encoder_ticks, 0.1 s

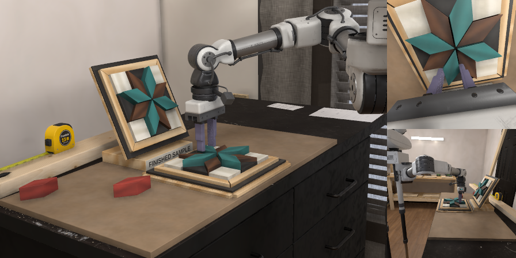R joints 58 106 -93 117 -78 80 58, 674 3 74, 0 -1 -100, 1 100 -1, 37. Torso joints 690. Base. Camera -95 1076 460, 58 -77 -25, -80 -59 -4
2711,3253,985,3380,1166,2959,2705,37,690,0,0,2048

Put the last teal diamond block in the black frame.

2710,3253,984,3380,1165,2958,2705,50,690,0,0,2048
